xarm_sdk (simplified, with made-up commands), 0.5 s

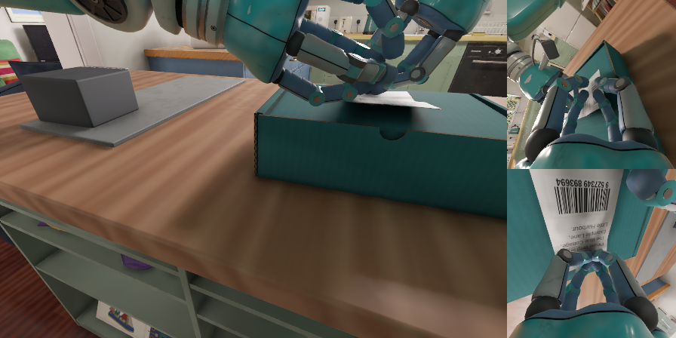R 499 -6 926, -2 44 -90, 68 67 32, 0, tips 0 -5 119, 4 0 122, 0 6 121, -4 0 121. L 396 8 960, 29 -90 -33, -95 -25 -17, 16, tips 0 15 123, 14 0 123, 0 -15 124, -12 0 121. Base. Head 20 31. Camera 161 31 988, 80 29 -52, 34 -94 0
right.set_servo_cartesian([498.8, -5.6, 925.9, 160.5, -18.1, 140.8])
right.set_gripper_position(0)
right.move_thumb(0.0, -5.3, 119.3)
right.move_index(4.0, 0.0, 122.5)
right.move_middle(0.0, 6.0, 120.9)
right.move_ring(-4.3, 0.0, 120.7)
left.set_servo_cartesian([396.5, 7.6, 960.4, -152.4, -68.5, -101.4])
left.set_gripper_position(111)
left.move_thumb(0.0, 15.1, 123.0)
left.move_index(14.3, 0.0, 122.9)
left.move_middle(0.0, -14.8, 123.6)
left.move_ring(-11.8, 0.0, 121.0)
base.move(0.0, 0.0, 0.0)
head.move(20.1, 31.4)

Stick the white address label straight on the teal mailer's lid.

right.set_servo_cartesian([498.6, -6.4, 916.2, 161.2, -18.1, 140.6])
right.move_thumb(0.0, 15.5, 104.3)
right.move_index(-31.0, 0.0, 88.1)
right.move_middle(0.0, -27.8, 91.2)
right.move_ring(27.7, 0.0, 90.7)
left.set_servo_cartesian([390.5, 9.0, 959.4, -152.7, -68.4, -101.2])
left.set_gripper_position(113)
left.move_thumb(0.0, 15.0, 123.0)
left.move_index(14.0, 0.0, 123.2)
left.move_middle(0.0, -14.7, 123.6)
left.move_ring(-14.4, 0.0, 122.5)
base.move(0.2, 0.0, 0.0)
